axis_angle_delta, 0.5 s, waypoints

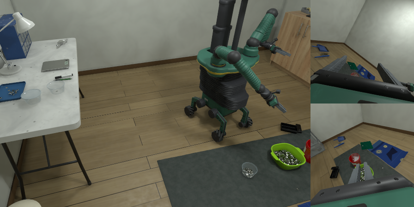R 636 -34 589, 56 57 -60, 72 -70 0, 13. L 223 511 753, 99 8 -11, 11 -94 33, 110. Base. Camera 1292 -1529 1626, -70 40 -59, 50 86 0

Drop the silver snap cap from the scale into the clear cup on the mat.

right position: 0.0 0.0 -12.8; gripper: 1.2
left position: 0.0 0.0 -12.8; rotation: 0.61 -0.79 -0.03 0.1
base: 0.0 0.0 0.0
